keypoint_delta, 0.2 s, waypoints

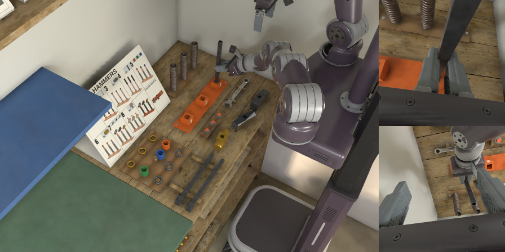R 295 1060 1355, 0 100 0, -53 0 -85, 94. L 141 1323 1372, -70 56 44, 53 0 85, 14. Base. Camera 1452, 1 79 62, 100 -1 0

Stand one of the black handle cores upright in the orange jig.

R500500500500500500500500500 L500500501510501516489501482 B500500500
